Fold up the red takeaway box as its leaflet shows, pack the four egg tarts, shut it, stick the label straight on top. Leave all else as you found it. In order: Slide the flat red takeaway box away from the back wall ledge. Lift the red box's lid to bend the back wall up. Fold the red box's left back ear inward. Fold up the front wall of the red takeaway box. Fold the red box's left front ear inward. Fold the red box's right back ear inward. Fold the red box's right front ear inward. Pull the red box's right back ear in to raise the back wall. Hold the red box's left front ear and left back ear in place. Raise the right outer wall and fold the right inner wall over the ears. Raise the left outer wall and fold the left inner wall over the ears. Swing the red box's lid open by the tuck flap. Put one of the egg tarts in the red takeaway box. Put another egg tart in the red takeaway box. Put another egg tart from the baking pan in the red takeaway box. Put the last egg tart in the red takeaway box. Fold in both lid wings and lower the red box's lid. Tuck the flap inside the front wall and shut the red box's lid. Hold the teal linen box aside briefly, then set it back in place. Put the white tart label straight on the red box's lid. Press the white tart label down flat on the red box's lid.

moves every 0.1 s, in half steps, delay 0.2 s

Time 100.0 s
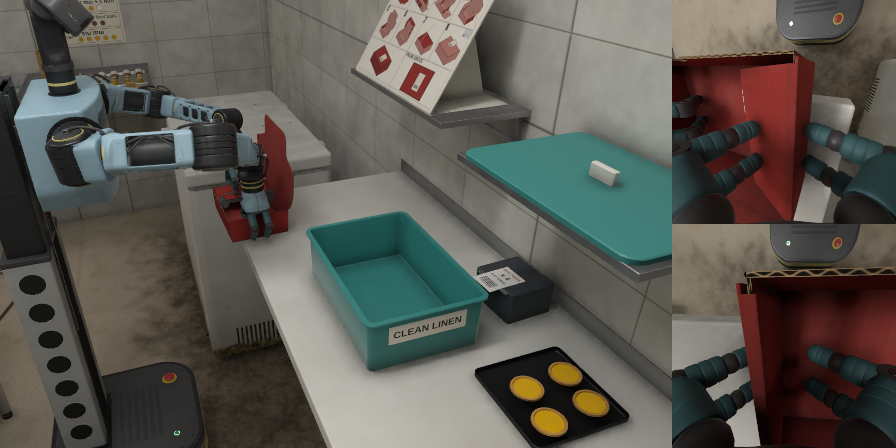C529 R445686574503600493461507592042t519471613i519529613m481529613r481472613e439598509 L427679619513594470464533587038t519525610i519471613m481472613r481525610e355626677

L497512505522500510500t500494499r500495499
L497510505522500510500t500495500r500495500
L497506505521500507500t500495500r500495500
L497506505519500507500t500495500r500495500
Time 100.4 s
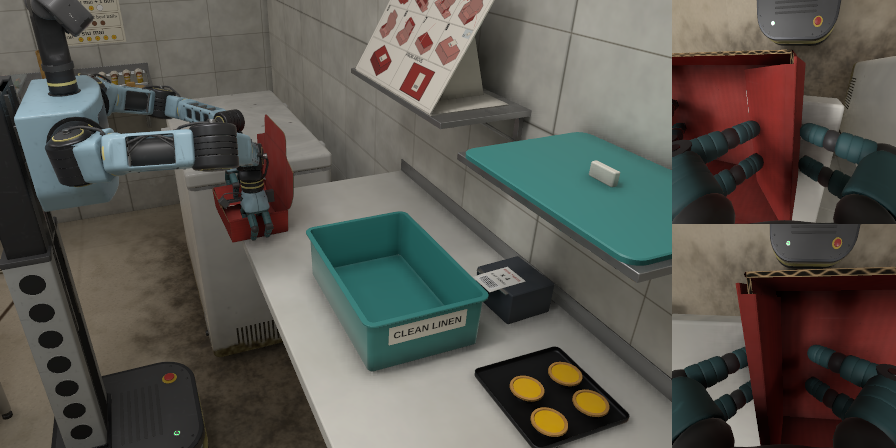C529 R445686574503600493461507592042t519471613i519529613m481529613r481472613e439598509 L426681620508598482462520590032t519519609i519471613m481472612r481520609e360625675

Ri500507503 L499504506517500506500t500501500r500495500
L499504506515500506500r500495500
L499504506515500506500r500495500
Rm500505502 L497504505513500505500t500496499i500504499m500504499r500497498
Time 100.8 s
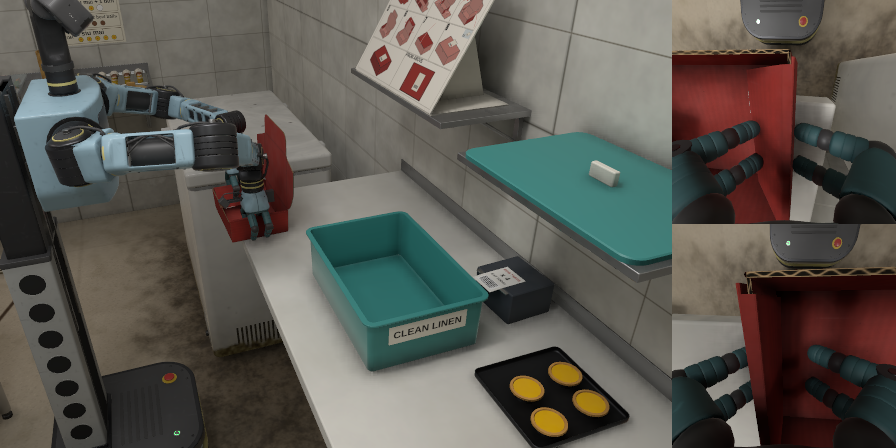C529 R445686574503600493461507592042t519471613i519529613m481529613r481472613e439598509 L425681622504599491462510592031t519518609i519471613m481472612r481515609e363625673

L497506505513500505500t500495498i500506498m500506498r500497497
L497506505513500505500t500495498i500507498m500506498
L497504505511500505500i500506497m500505497r500497498
L496502507509500504500t500497499i500505497m500505497r500497498
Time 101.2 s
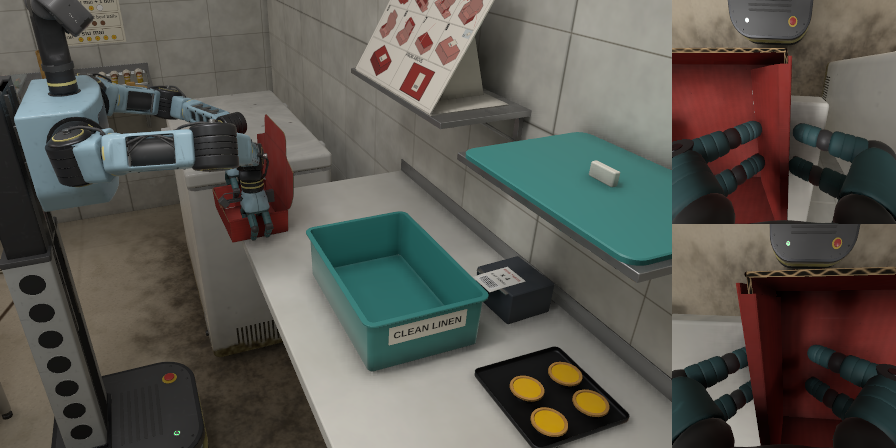C529 R445686574503600493461507592042t519471613i519529613m481529613r481472613e439598509 L425682623501600498461502592023t519514608i519474612m481475611r481512607e365625672

Lt500497499i500505497m500505497r500496498
L499502506505500503500t500496499i500505496m500505497r500495498
Ri500506502 L499502504505500503500t500495499i500506496m500506496r500494499
L499504504508500502500t500495499i500506495m500506496r500494498
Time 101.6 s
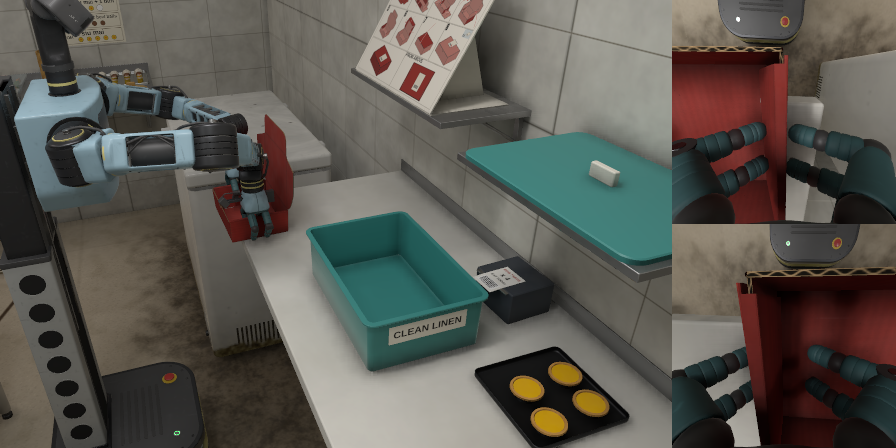C529 R445686574503600493461507592042t519471613i519529613m481529613r481472613e439598509 L425682624499600502461498592016t519510606i519478610m481478609r481508606e366624671

L497510503508500502500t500496499i500506496m500507496r500494498
L497518505509500504500i500507496m500507496r500494497
L497526505509500504500i500507496m500508496r500494497
L497530505507500504500t500497499i500508496m500508496r500493497
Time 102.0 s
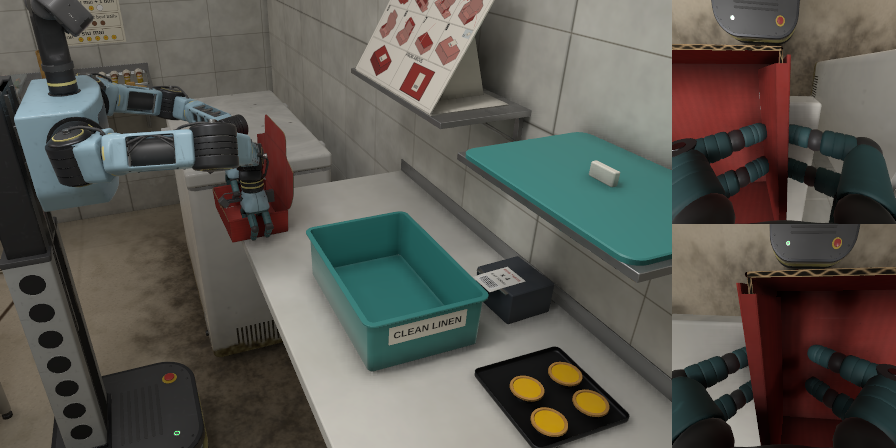C529 R445686574503600493462507592042t519471613i519529613m481529613r481472613e439598509 L425683624498600506461494592011t519507606i519479608m481480608r481506606e368624670

L497534505505500503500t500497499i500508496m500508496r500493497
Rm500504501 L497536505t500497498m500509496r500493496
L497536505t500496498i500509496r500492496
hold
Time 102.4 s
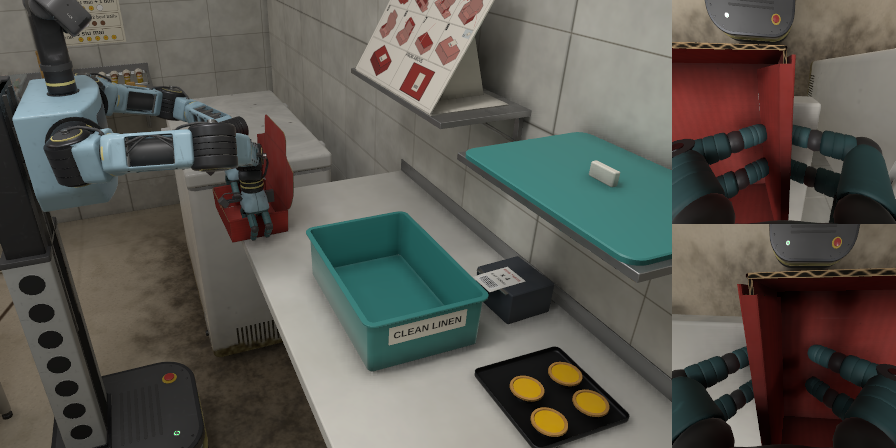C529 R445686574503600494462507592042t519471613i519529613m481529613r481472613e439598509 L425684624498600509461491592011t519506605i519480606m481480605r481506604e369624669

L497528505501500504500
L498520501500500502500t500496498i500510497m500510497r500491496
L500514500498500501500
Rm500504501 L500510498
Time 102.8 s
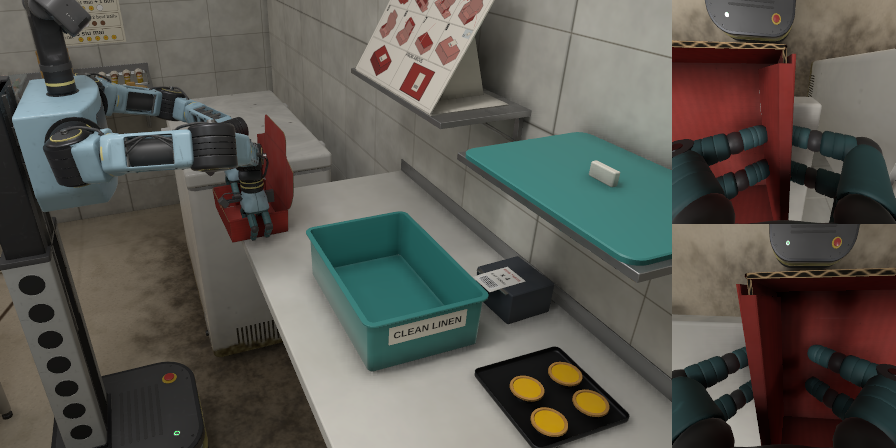C529 R445686574503600494462507592042t519471613i519529613m481529613r481472613e439598509 L424684624498600508461492592009t519506604i519481604m481481604r481506603e368625670

L501508496498500501500
Lt500498500i500505499m500505499r500494499
hold
Rm500505502 Lt500498500
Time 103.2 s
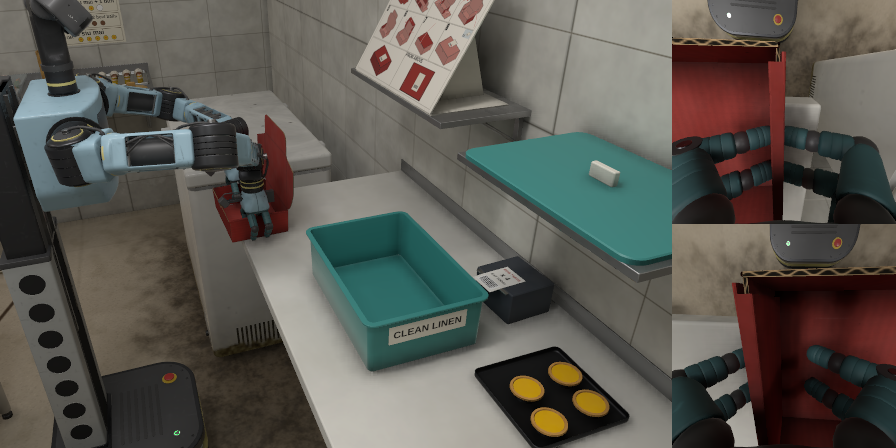C529 R445686574503600493462507592041t519471613i519528612m481528612r481472613e439598509 L424684625498600507461493592002t519504603i519486604m481485604r481503602e368625670

Ri500507503
hold
L501508496m500505498
Rm500505503 L499516498503502503500
L498526501507502504500e510500492
Rm500505503 L498530501
Ri500507503 L498532501
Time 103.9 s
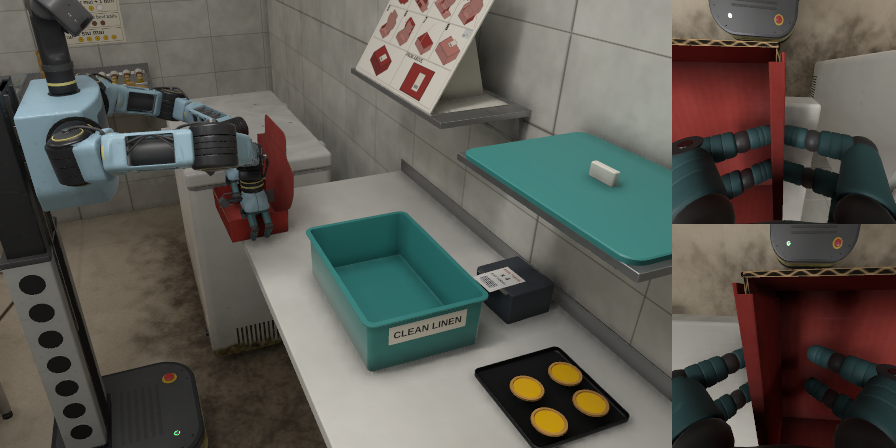C529 R445686574503600493462508592041t519471613i519528613m481528613r481472613e439598509 L424684625498600507461493592002t519504604i519486604m481486604r481503602e368625670

Rm500505502 L498530501m500504499
Li500503500
L498520500
Rm500504502 L499508496498502501500
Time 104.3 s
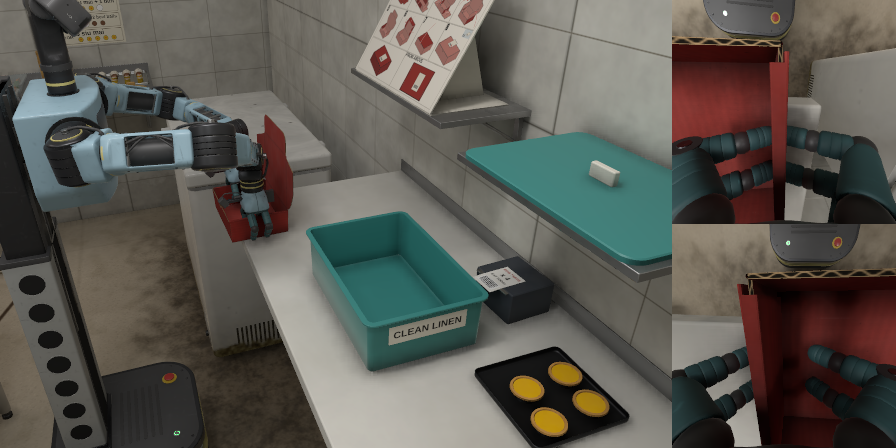C529 R445686574503600493462507592042t519471613i519529613m481529613r481472613e439598509 L424686625498600509461491592001t519503604i519486603m481486603r481503602e369624670

L501500494496502501500
L501494494
L501494494496500501500r500494498
L501494494t500498498
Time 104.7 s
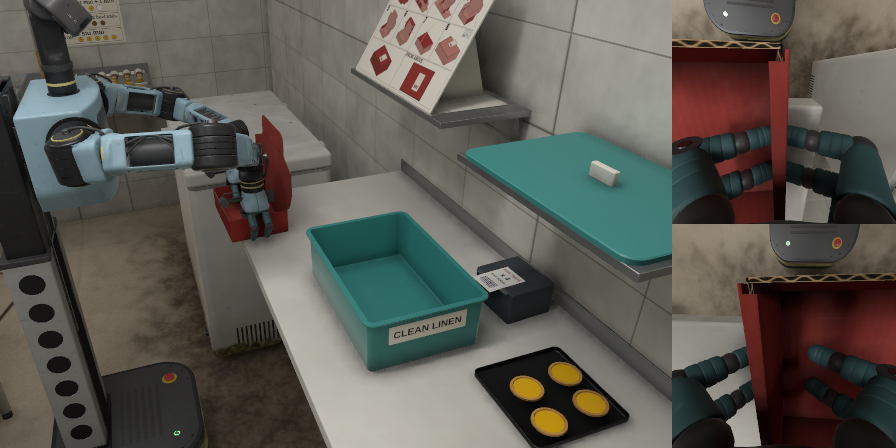C529 R445686574503600493462507592042t519471613i519529613m481529613r481472613e439598509 L424686625498600508461492592002t519504605i519486604m481486604r481503603e368624670

Lm500505497
Li500504497r500493496
hold
hold
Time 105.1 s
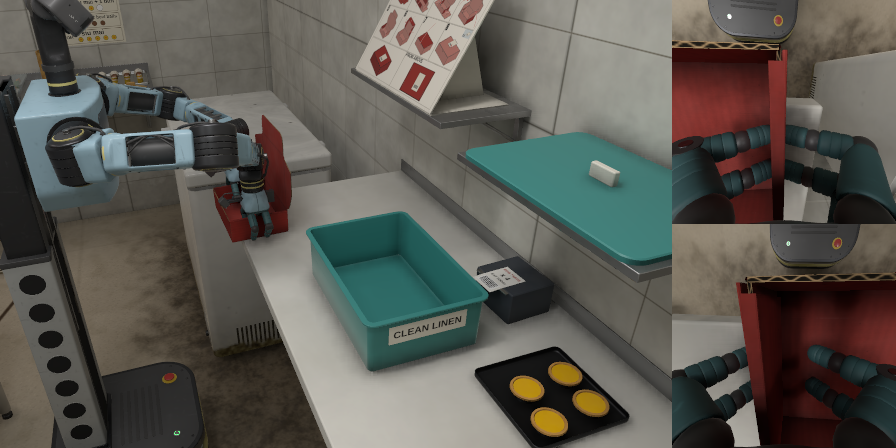C529 R445686574503600493461507592042t519471613i519529613m481529613r481472613e439598509 L424685625497600506461493592003t519504605i519485605m481486605r481503604e368624670

R500498492
R503480486 L500500494
R504442484i500506502
R503404488i500504501m500501500 Lt500498498
R503382495497492495500i500499498m500498498 L496500499r500494496
R506380501494482490500i500497498
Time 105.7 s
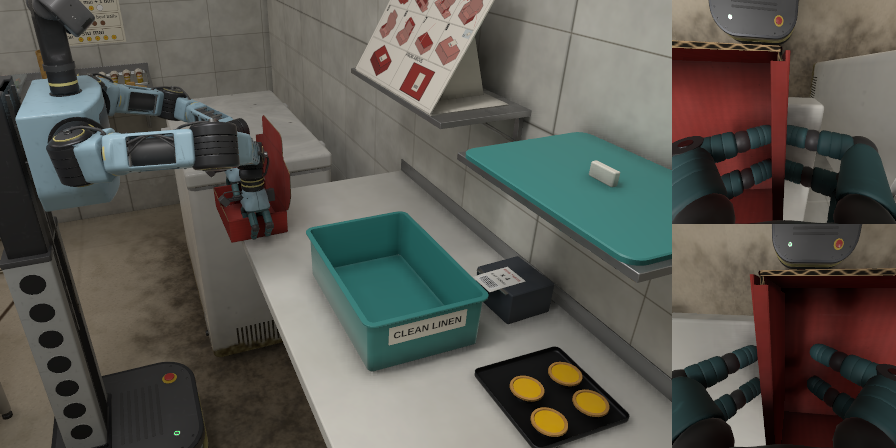C529 R446682572503600493462508592045t519471613i519532615m481531615r481472613e439595506 L425685624497600506461493592002t519504605i519486605m481485605r481503604e368624670

R514394512492466484500i500497498e489444510 L504502501
R520408519488450474500e488444524 L512502501
R522418526485440469500i500499499e486446530 L526502502
R526422529485434468500e486452530 L538500503500502500500
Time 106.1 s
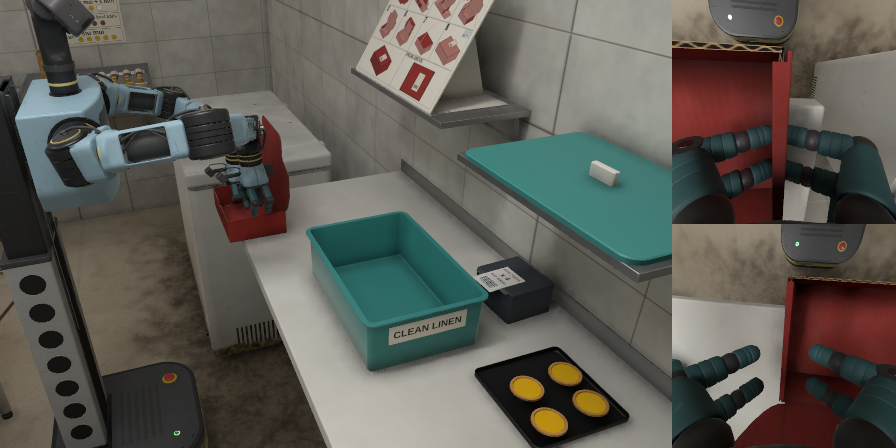C529 R448664573510599491452513587042t519471613i519529614m481529613r481472613e437586505 L425685624497600506461493592002t519504605i519486605m481485605r481502604e368624670

R526424529485434468500e485456525 L550500504
R528426530486432466500e485458519 L559500504500504500500
R528428528484432465500e484460513 L559500502t500498499
R528428528484432465500e484462506 L555500501m500506496
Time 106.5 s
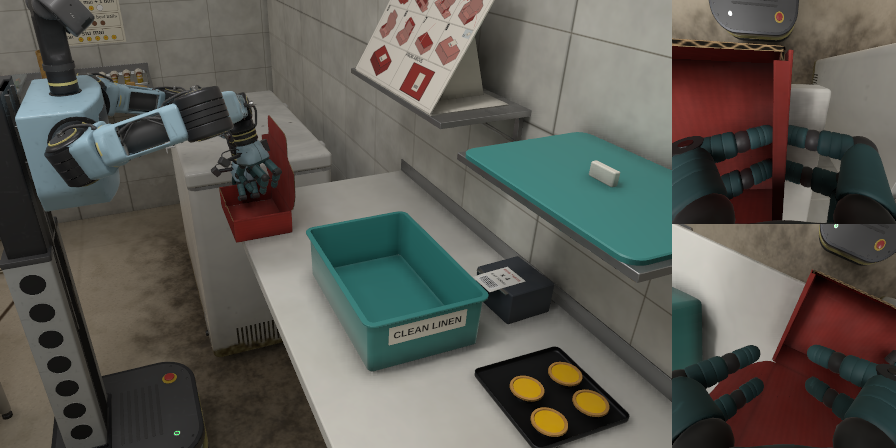C529 R452651578530595490429529564041t519471613i519529613m481529613r481472613e435578509 L431685625497600506462493592002t519504605i519486605m481485605r481502604e372624667

R526426527484434465500e484464498 L545500501500502498500
R526426527486434466500e483466492 L533500502t500498498
R526426527486434466500
R526426527486432466500 L508500500
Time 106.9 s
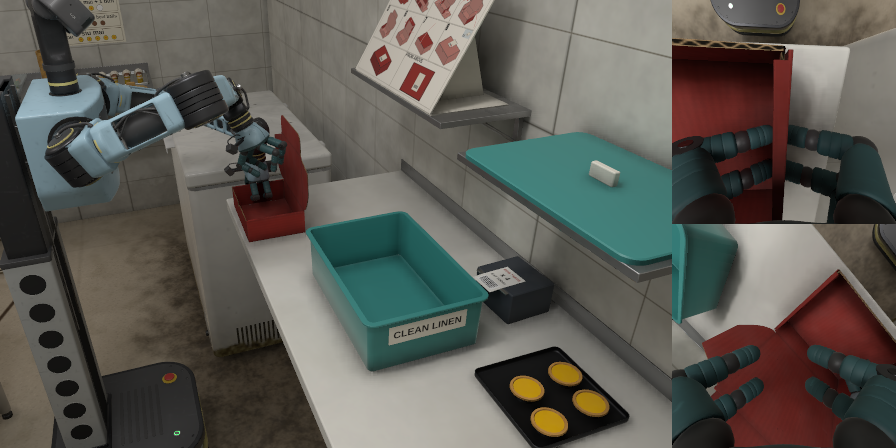C529 R457640582549587498418547532041t519471613i519529613m481529613r481472613e432572509 L440685625498600506463493593002t519504605i519486605m481485605r481502604e377623662

R528426528486432466500
R530428528485434468500
R538440528489442470500
R549454529489454477500
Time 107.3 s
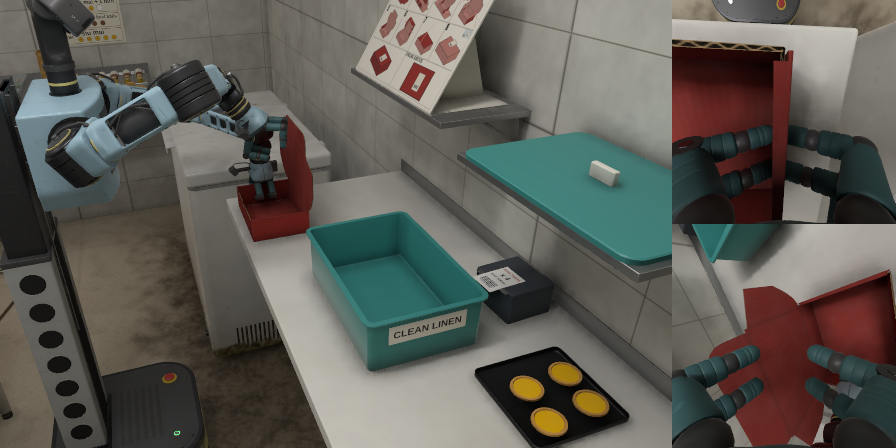C529 R462628587563577512423563498041t519471613i519529613m481529613r481472613e430568505 L442685626498600506463493593002t519504605i519486605m481485605r481502604e378623662

R565474530494470484500e503506503
R573490530e508512516
R558500523e508512518
hold
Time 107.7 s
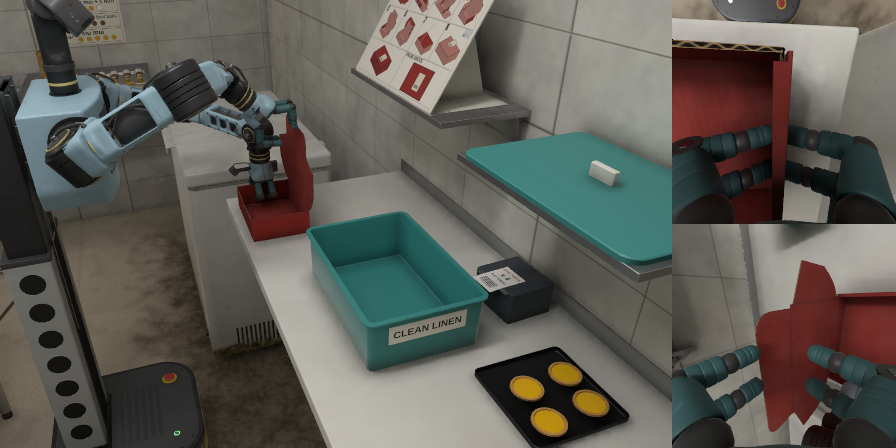C529 R471621592567570524434571477041t519471613i519529613m481529613r481472613e430569504 L442685626498600506463493593002t519504605i519486605m481485605r481502604e378623662

R514502503 Lt500498499i500504497
hold
hold
hold
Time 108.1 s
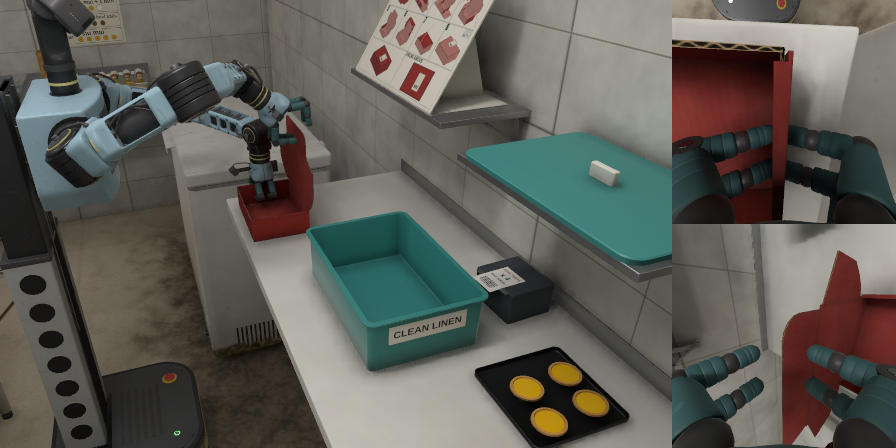C529 R477621595567570525435572476041t519471613i519529613m481529613r481472613e431570506 L442685626498600506463494593002t519504605i519486605m481485605r481502604e377623662

hold
hold
L496500499
R496498501
Lr500494495
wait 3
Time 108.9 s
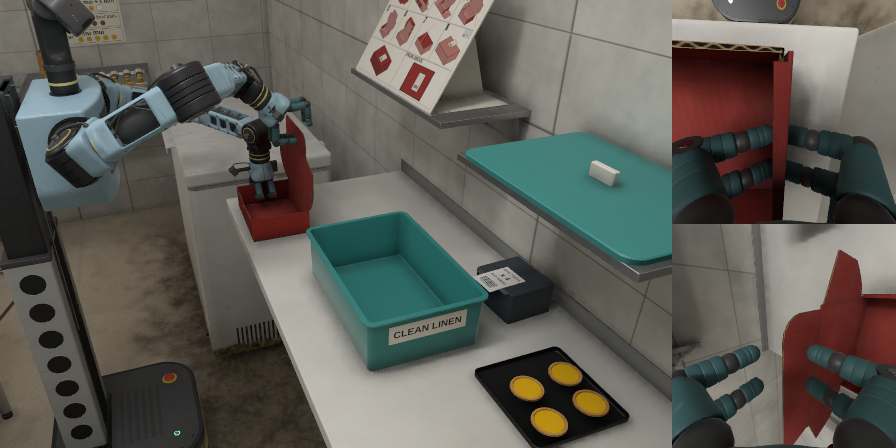C529 R476622595567570525435572476041t519471613i519529613m481529613r481472613e431570506 L442685626498600506463493593002t519504605i519486605m481485605r481502604e377623662

R498506493t500503497i500497497m500497497r500503497 Lr500494496
R496510491500502500500
R496516491
R496518493t500503498i500497498m500497498r500503498
R497516495t500503499i500496499m500496499r500504499
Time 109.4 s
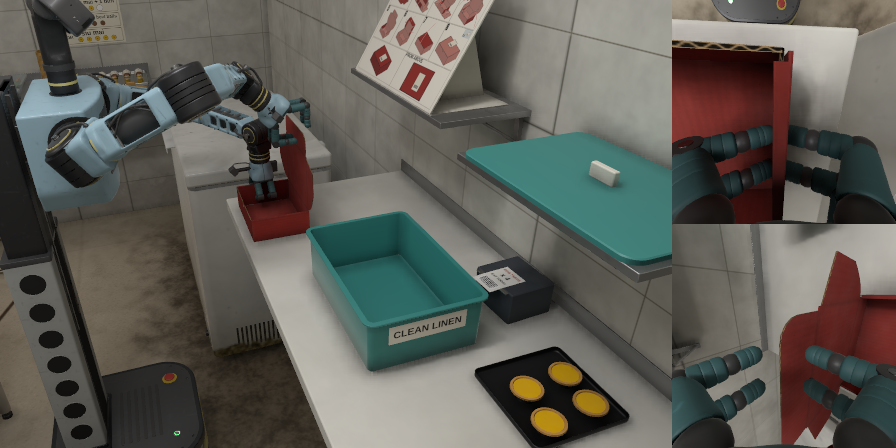C529 R476623594568570525435572476036t519474610i519526610m481526611r481474610e431570506 L441685626498600506463493593002t519504605i519486605m481485605r481502604e377623662

R499514498t500504499i500496499m500496499r500504499
R498512500t500505500i500495500m500496500r500505500
R498510500t500505500i500495500m500494500r500505500
Rt500505500i500495500r500505500
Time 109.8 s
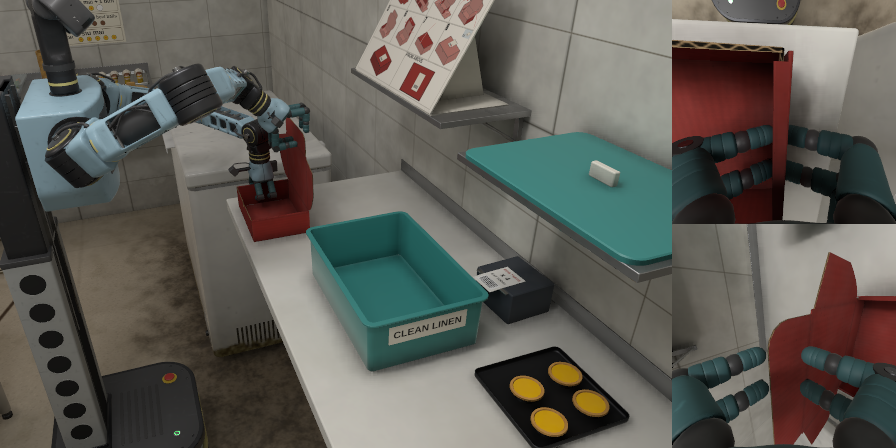C529 R476625594568570524435572476027t519479609i519522609m481522609r481479609e432571506 L441685626498600506463493593002t519504605i519486605m481485605r481502604e377623662

R498504500t500505500i500495500m500495500r500505500
Rt500505500i500495500m500495500r500505500
R498502500t500505500i500495500m500495500r500505500
Rt500505500i500495500m500495500r500505500
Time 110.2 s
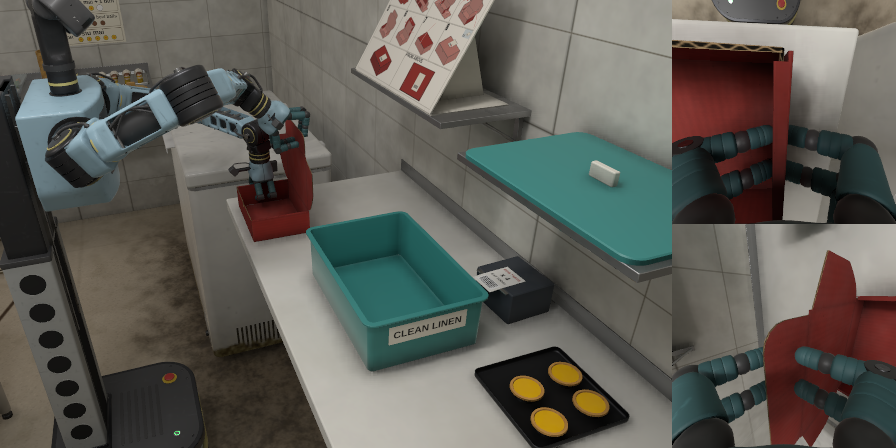C529 R476626594568570524435572476015t519485609i519516609m481516610r481484609e432571506 L441685626498600506463493593002t519504605i519486605m481485605r481502604e377623662

Rt500505500i500495500m500495500r500505500
R496502499t500505500i500497500m500495500r500505500
R498502500t500502498i500497498m500497498r500502498
R508502502t500504495i500493494m500493494r500506494
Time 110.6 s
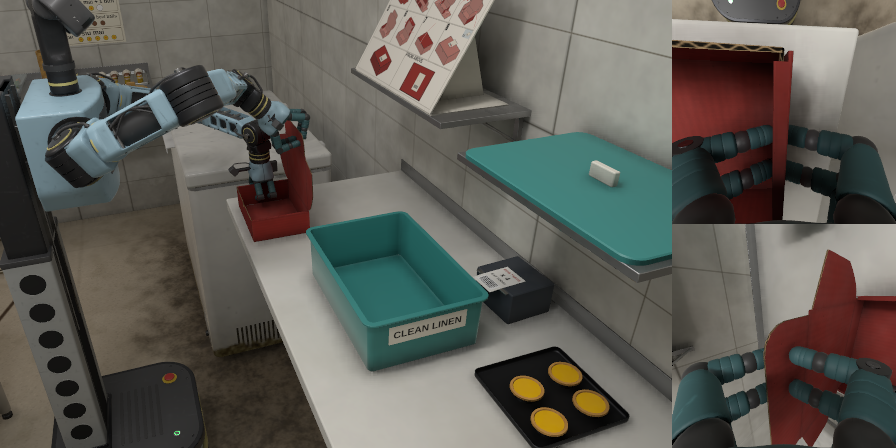C529 R476627594568570524435572476006t519490610i519512610m481512610r481489610e432571506 L441685626498600506463493593002t519504605i519486605m481485605r481502604e377623662

R519504507t500506493i500489491m500489490r500510491
R533510510t500507494i500489491m500489490r500511491
R542518515i500491494m500491493r500509493
R555534518i500494497m500493497
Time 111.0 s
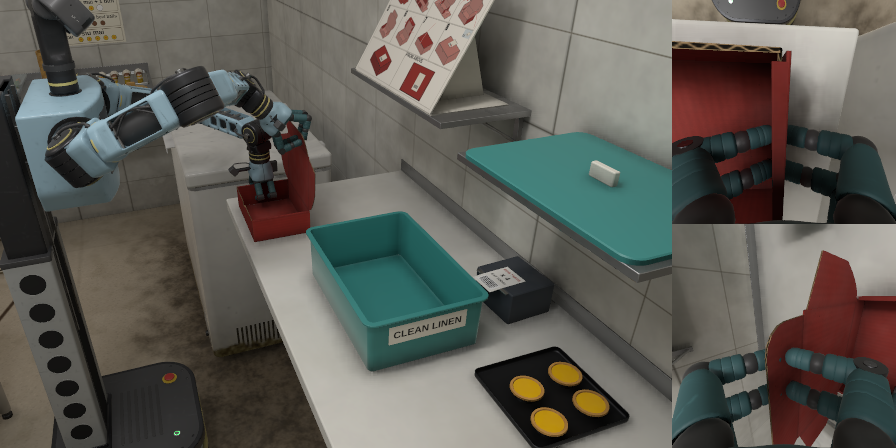C529 R479628595567570524434571476000t519491607i519508606m481508606r481492607e433572507 L442685626498600506463493593002t519504605i519485605m481485605r481502604e377623662

R567550521t500505497r500507495 Lr500494495
R576570525t500504498e515546547
R578588526
R575600523 Lt500499499
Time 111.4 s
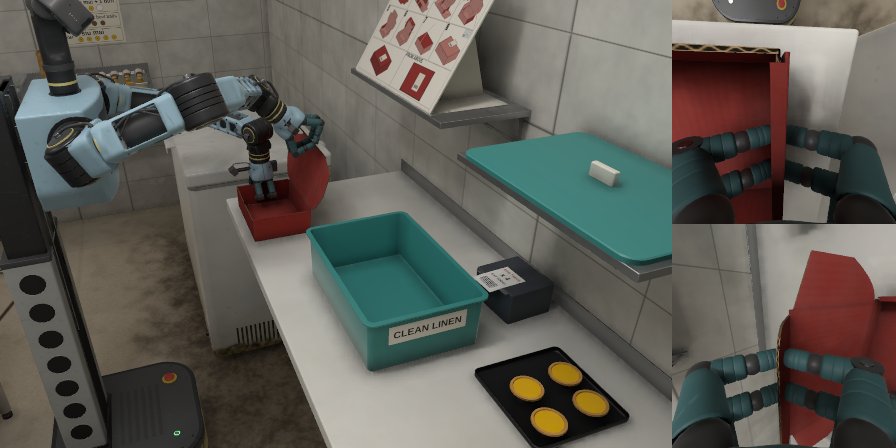C529 R488634598567570524434571476000t519493606i519506606m481507606r481493605e435577512 L441685626498600506463493593002t519504605i519485605m481485605r481502604e378623662

R563602520
R546592515
R527574509i500494495m500494495r500506497 L498500500
R509538504
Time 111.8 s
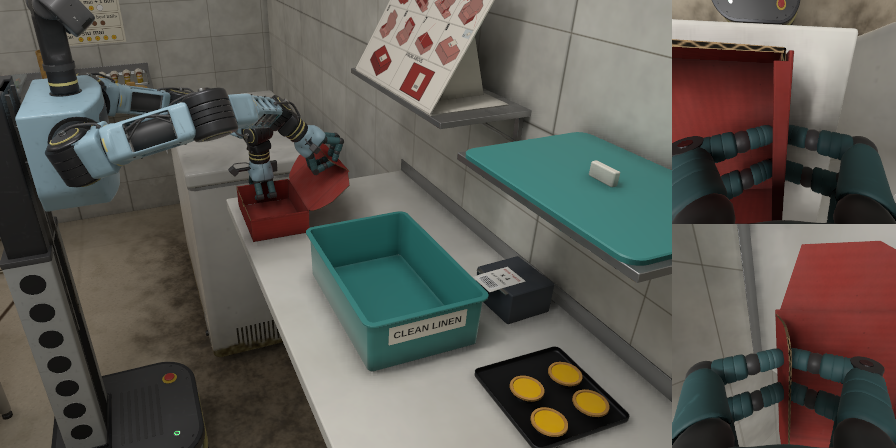C529 R499649602567570524434571476000t519493606i519507607m481507607r481493605e437587520 L441685626498600506463493593002t519504606i519486604m481485605r481502603e377623662

R496500499
R481452495 Li500504498
R467418490e493452478
R460404488e490442473
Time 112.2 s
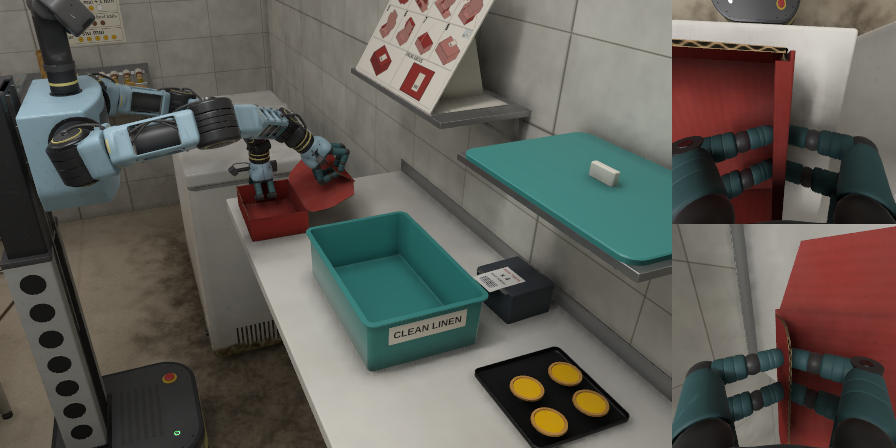C529 R500651602568570524434572477000t519494606i519507607m481507607r481494606e437589520 L441685626498600506463494593002t519504605i519486604m481485605r481502603e377623662

R460410486
R471436491m500494494
R483464494
hold
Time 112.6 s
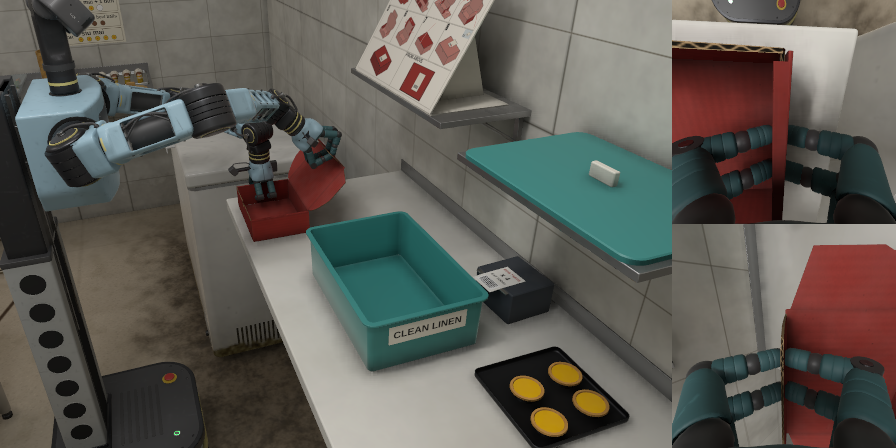C529 R495638600568569524435572477000t519493606i519507606m481507607r481493606e435581516 L441685626498600506463494593002t519504605i519486605m481485605r481502603e377623662

Rm500494495 Lr500494496
hold
Li500504497
hold
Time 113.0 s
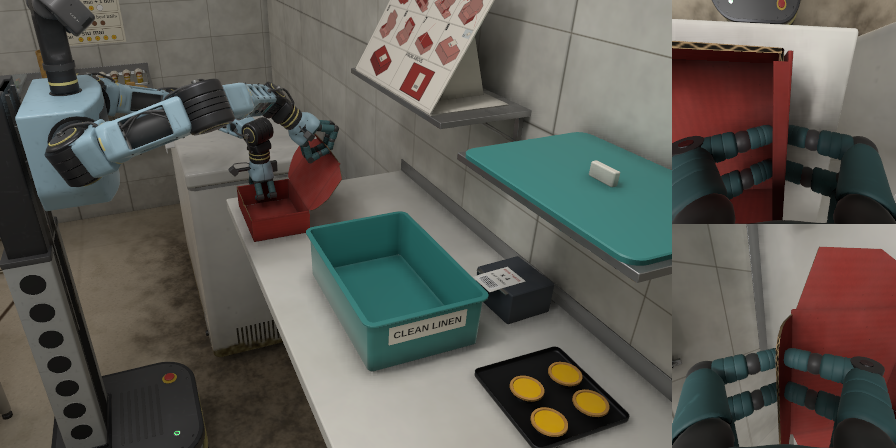C529 R494636600568570524434572476000t519493607i519507606m481507606r481493606e435580515 L441685626498600506463493593002t519504605i519486605m481485605r481502604e377623662

R499498498
hold
R499496496
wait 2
R500498498
hold
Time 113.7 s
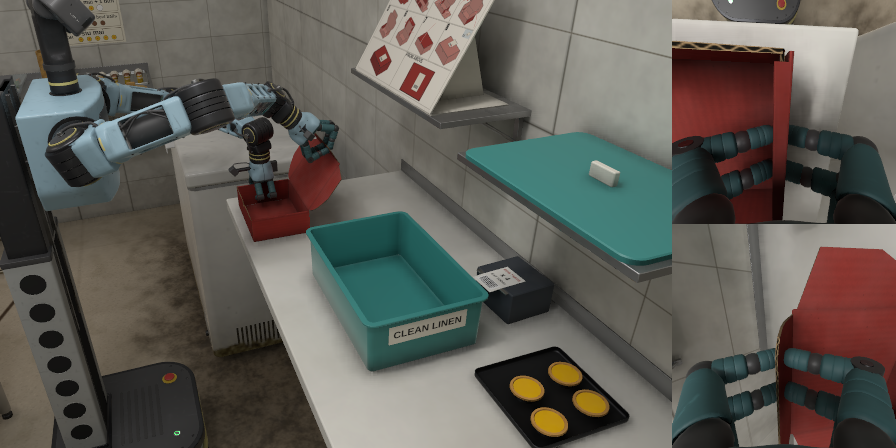C529 R494636600568570524434572476000t519493607i519507606m481507606r481493607e435579515 L442685626498600506463493593002t519504605i519486605m481485605r481502604e377623662

hold
hold
R499496498t500502499i500497498m500497498r500503497 Li500502499m500503498r500497498
R497496497t500500499i500500501m500499500r500500499 L498498500t500499500i500499500m500499500r500499500
R495492497t500498500i500502500m500502500r500498500 L498496500t500502500i500498500m500498500r500502500
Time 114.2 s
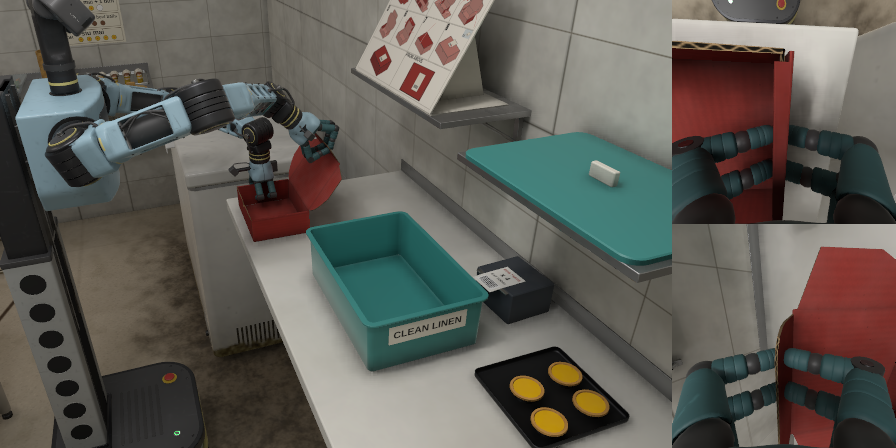C529 R494636600568570524434572476000t519493607i519507606m481507606r481493607e435580515 L441685626498600506463493593003t519504605i519486605m481485605r481502604e377623662

R493488496t500496500i500504500m500504500r500496500 L498494500t500505500i500496500m500497500r500504500
R485468494t500489500i500511500m500511500r500489500 L498492500t500512501i500492504m500492505r500516502
R474450489t500480505i500522506m500521506r500479505 L498486500t500520506i500481514m500479518r500525507
R449436473i500517506m500517506r500483506 L496468499t500518506i500485511m500483515r500521507
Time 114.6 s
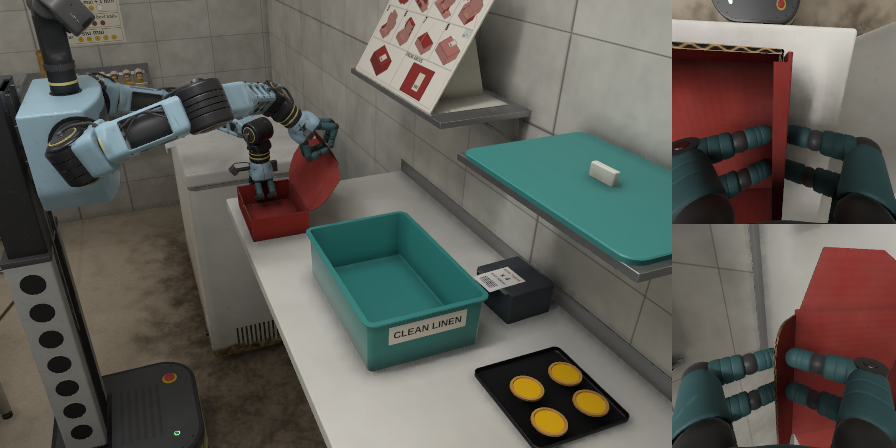C529 R494634600568570524435572476008t519488607i519512607m481512607r481488607e435579514 L441685626498600506463493593013t519510606i519481606m481481606r481508604e377623662

R427436455t500490504 L496444499t500512505i500494504m500490507r500513506
R412452431498500508500e480460423 L496412501500502500500i500502497m500502496
R409474409498500516500e479472410 L491392504500506500500t500502501i500503497m500506493
R414496392496498526500e477486393 L468398515498522501500
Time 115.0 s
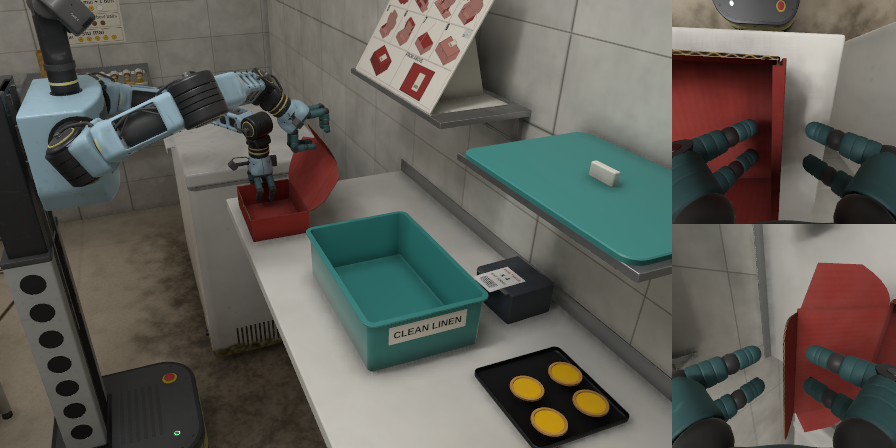C529 R485625594567570525434572476040t519472612i519528612m481528613r481472613e433573506 L441678626498600506463494593042t519528613i519470615m481466618r481528612e377620663

R416512380494498532500 L440414526496540501500
R420522375493496535500 L414434538494558500500
R418526373493496537500 L398446545492570500500
R419526371493496537500 L389452549490576500500
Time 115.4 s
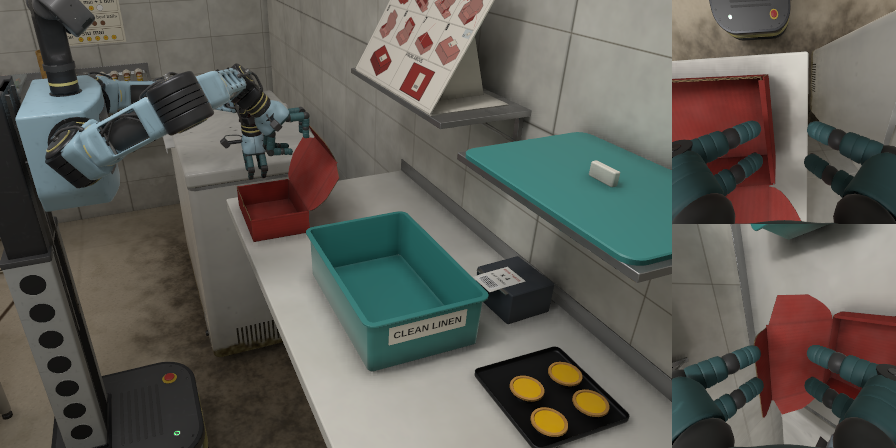C529 R472625576557579524425562474041t519472613i519528613m481528613r481471613e429572488 L434663629500600505480495598041t519528613i519471613m481471613r481528613e372615670

R419526371491498537500 L387454550490578500500
R421526371491498537500e447546392 L385456550492580500500
R421528371490498539500e441554397 L385456550492580498500
R421528371492496539500e434564401 L385456550493580496500
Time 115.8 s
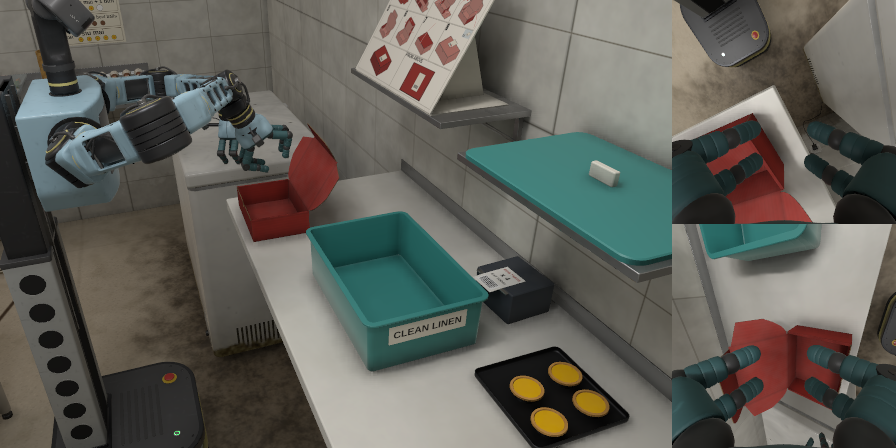C529 R459629556541589522416546471041t519472613i519528613m481528613r481471613e422578469 L417656637502600499520500598041t519528613i519471613m481471613r481528613e355612681

R419528371492496539500 L385456550493580496500
R420528373492496539500 L385456550493580494500
R420528373490496539500 L385456550493580494500
R421528371490496539500 L387456550494580492500
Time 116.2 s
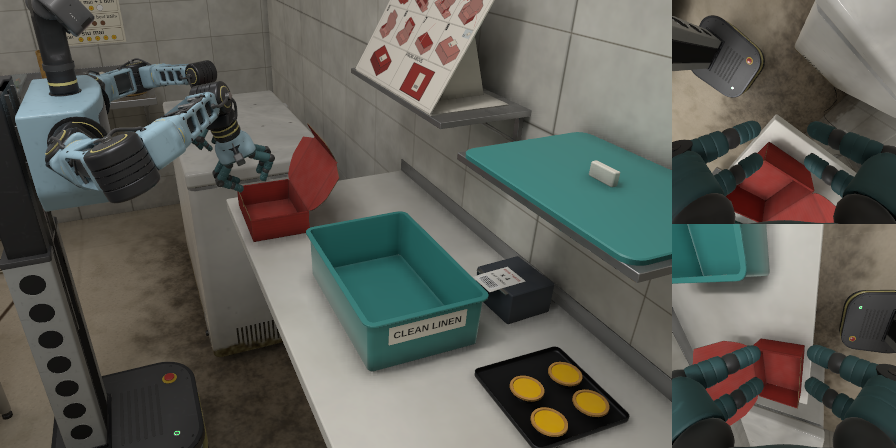C529 R447634536522596519409527468041t519472613i519528613m481528613r481471613e411590453 L400649644504600494559502580041t519528613i519471613m481471613r481528613e333607686

R422528373491496537500 L389458549494578492500
R431524388492498533500 L401462541496568493500
R442520409493498527500 L418470533496556493500
R461514441e459544490 L445480521497536495500
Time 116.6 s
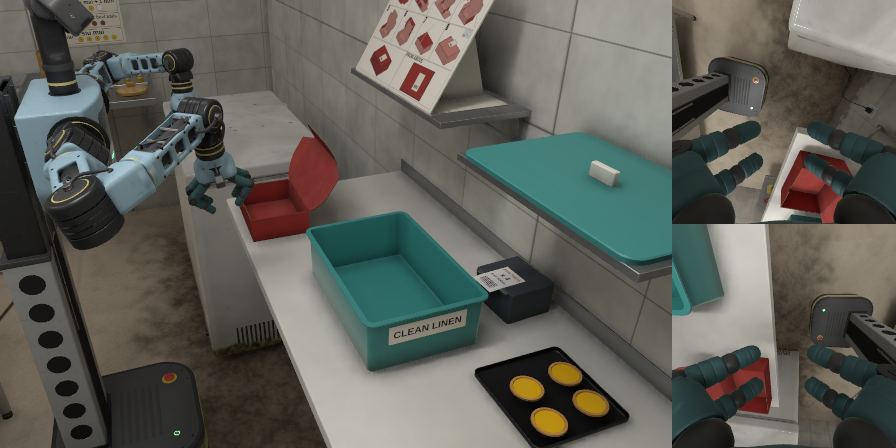C529 R435638517503599516407509466041t519472613i519528613m481528613r481471613e397604444 L383642652505599489587501550041t519528613i519471613m481471613r481528613e310600684

R479508468
R491504487497500505500
hold
hold
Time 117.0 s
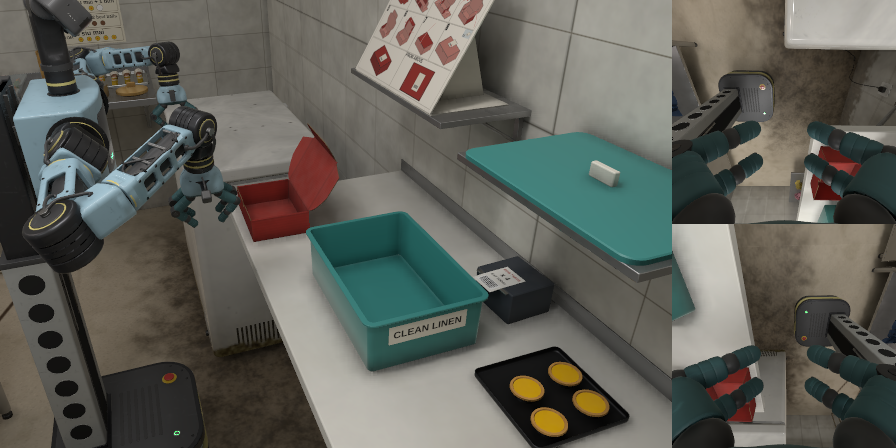C529 R431640509496599514406501465041t519472613i519528613m481528613r481471613e392610442 L376640654506599487593499536041t519528613i519471613m481471613r481528613e301598680

hold
hold
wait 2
R498500500
hold
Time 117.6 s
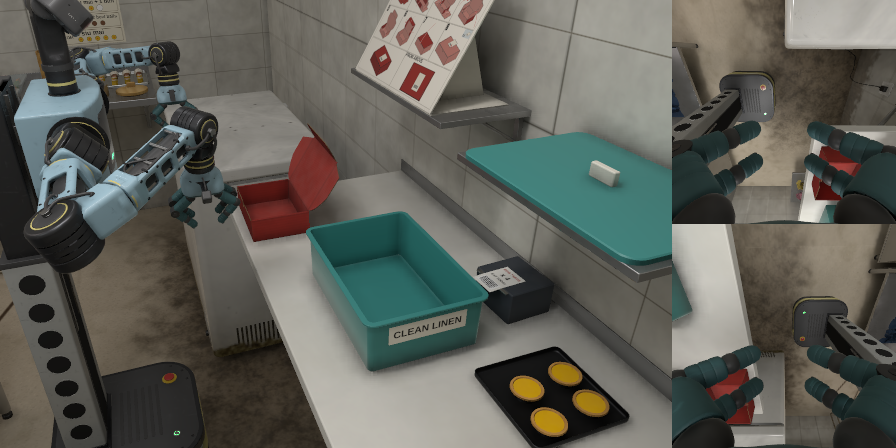C529 R431640509495599513406500465041t519472613i519528613m481528613r481471613e392610443 L376640654505599487593500536041t519528613i519471613m481471613r481528613e301598680

R496500499 L498498500500502500500
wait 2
L498500500
hold
Rt500498502i500502502m500502502r500498502
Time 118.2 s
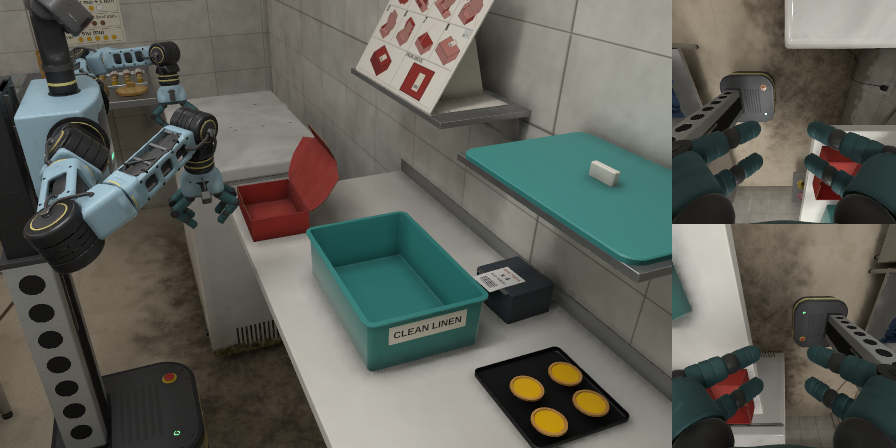C529 R431640509495599513406500465041t519472613i519528613m481528613r481471613e392610443 L376640654505599487594500535041t519528613i519471613m481471613r481528613e301598680

Rt500490510i500510510m500510510r500490510
Rt500477517i500524517m500524517r500477517
Rt500470515i500531515m500531515r500469515
Rt500476508i500526509m500526509r500474509
Rr500484502
Rt500494500i500508500m500508500r500492500
